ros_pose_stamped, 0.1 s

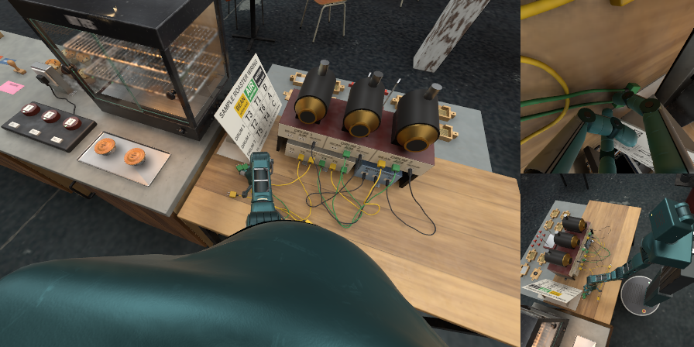R 535 222 12, 44 47 -77, 52 56 64, 27, tips 0 30 107, 16 9 153, -15 9 153. Base. Head 19 60. Camera 93 22 852, 47 16 -87, 33 -94 0
pose: {position: {x: 0.5350, y: 0.2223, z: 0.0118}, orientation: {x: 0.344, y: 0.874, z: 0.319, w: 0.126}}
gripper: {position: 0.0270}
thumb: {thumb_x: 0.0000, thumb_y: 0.0298, thumb_z: 0.1066}
index: {index_x: 0.0156, index_y: 0.0090, index_z: 0.1527}
middle: {middle_x: -0.0153, middle_y: 0.0088, middle_z: 0.1527}
base: {forward: 0.0000, left: 0.0000, turn_left: 0.000}
head: {pan: 0.334, tilt: 1.052}

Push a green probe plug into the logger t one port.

gripper: {position: 0.0126}
index: {index_x: 0.0036, index_y: 0.0020, index_z: 0.1482}
middle: {middle_x: -0.0033, middle_y: 0.0018, middle_z: 0.1482}
